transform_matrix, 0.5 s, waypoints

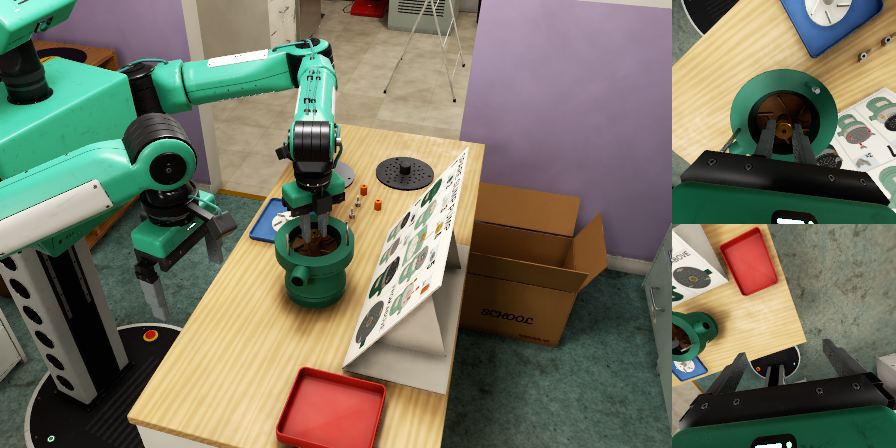R 585 -218 319, 1 0 -100, 0 -100 0, 110. L 594 125 156, -1 0 -100, 56 83 0, 25. Base. Camera 1014 -631 873, -34 70 -63, 90 45 1
right matrix: 1.000 0.000 0.005 0.585 0.000 -1.000 0.003 -0.218 0.005 -0.003 -1.000 0.319; gripper: 0.110
left matrix: -0.828 0.561 -0.006 0.594 0.561 0.828 0.004 0.125 0.007 0.000 -1.000 0.156; gripper: 0.025
base: 0.000 0.000 0.000

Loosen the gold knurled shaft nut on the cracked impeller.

right matrix: 1.000 0.000 0.005 0.585 0.000 -1.000 0.004 -0.218 0.005 -0.004 -1.000 0.319
left matrix: -0.831 -0.557 0.001 0.594 -0.557 0.831 0.005 0.125 -0.004 0.004 -1.000 0.156; gripper: 0.000
